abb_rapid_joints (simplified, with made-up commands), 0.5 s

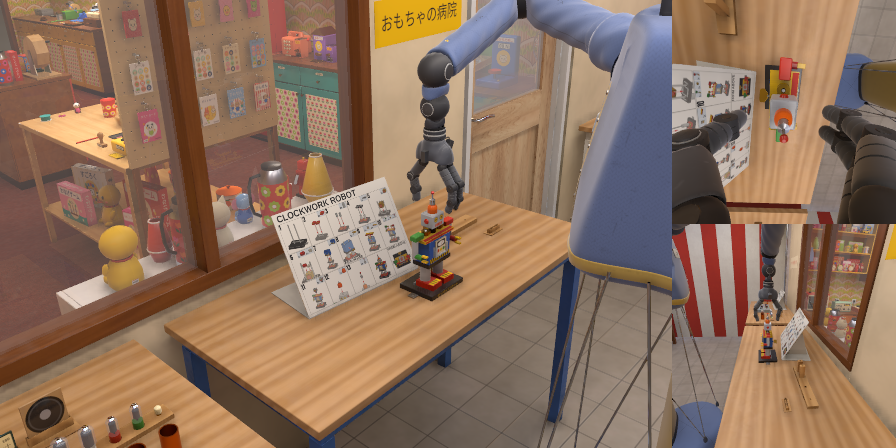R joints 107 48 -118 129 -71 0 6, 579 -241 275, -1 1 -100, -95 31 1, 99, tips 0 -61 177, 15 60 178, -15 61 179. Torso joints 885. Base. Camera 21 1373 1000, 43 -80 -42, -89 -46 -5
MoveAbsJ [106.6,47.8,-117.6,128.5,-71.0,0.1,5.9], v10, fine, tool0;
g_MoveTo 99.2;
Set_thumb [0.0,-61.4,176.9];
Set_index [15.2,60.0,178.3];
Set_middle [-15.2,60.6,178.5];
Set_torso [884.8];
Set_base [0.0,0.0,0.0];

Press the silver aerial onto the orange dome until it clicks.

MoveAbsJ [100.8,45.7,-119.8,126.2,-67.9,-7.0,5.2], v150, fine, tool0;
g_MoveTo 99.4;
Set_thumb [0.0,-60.8,176.6];
Set_index [15.2,60.4,178.3];
Set_middle [-15.2,60.6,178.6];
Set_torso [886.4];
Set_base [0.1,0.0,0.0];
